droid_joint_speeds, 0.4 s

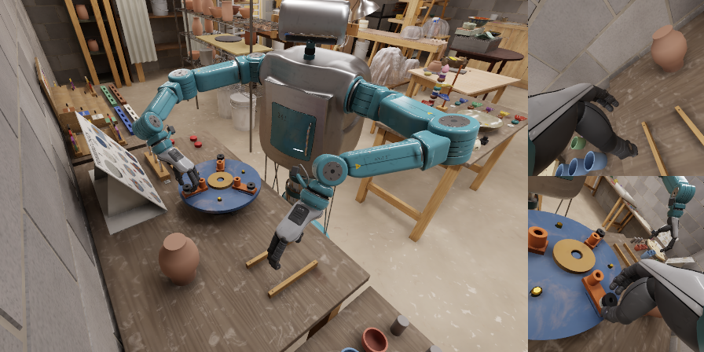R joints 90 30 -91 67 121 -69 -72, 543 -123 127, -1 0 -100, -19 98 1, 35, tips 16 22 124, 24 72 125, 7 72 125. L joints 111 60 -112 107 63 -54 58, 557 301 171, -1 -1 -100, -100 0 1, 78, tips 15 0 124, 24 -93 125, 6 -93 125. Torso joints 294. Base. Camera 910 509 706, -61 -50 -61, -65 76 3

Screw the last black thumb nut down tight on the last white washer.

[-0.01, -0.01, 0.01, -0.03, 0.00, -0.03, -0.06, 0.64, 0.000, 0.000, 0.000, 0.000, -0.002, 0.000, 0.000, 0.000, 0.000, 0.00, 0.00, 0.00, 0.00, 0.00, 0.00, 0.00, 0.18, 0.000, 0.000, 0.000, 0.000, 0.000, 0.000, 0.000, 0.000, 0.000, 0.000, 0.000, 0.000, 0.000]
